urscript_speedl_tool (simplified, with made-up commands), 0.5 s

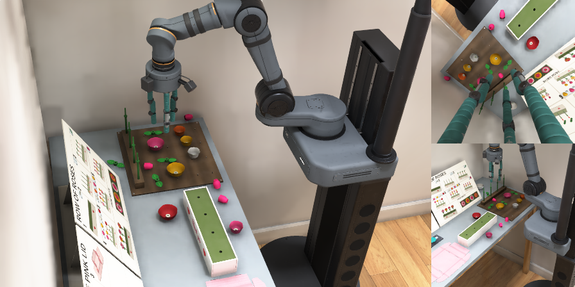R -105 1097 1440, 0 100 1, 26 1 -97, 50. Base. Camera 1332, 3 63 77, 100 -5 0

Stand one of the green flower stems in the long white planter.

speedl(in_tool([0.000, 0.000, 0.036, 0.00, 0.00, 0.00]), a=5)
rq_move(155)
set_base([0.000, 0.000, 0.000])
